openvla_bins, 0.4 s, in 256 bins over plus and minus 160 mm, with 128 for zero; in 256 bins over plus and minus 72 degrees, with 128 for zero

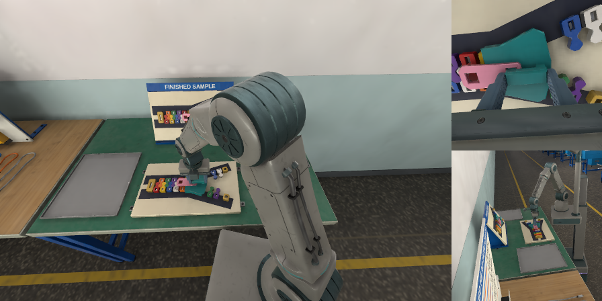R -118 126 697, 0 66 75, 100 -3 2, 55. Base. Head 12 49. Camera 668, 0 -66 -75

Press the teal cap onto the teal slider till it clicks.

128 125 124 128 128 128 104 128 128 128 128 128
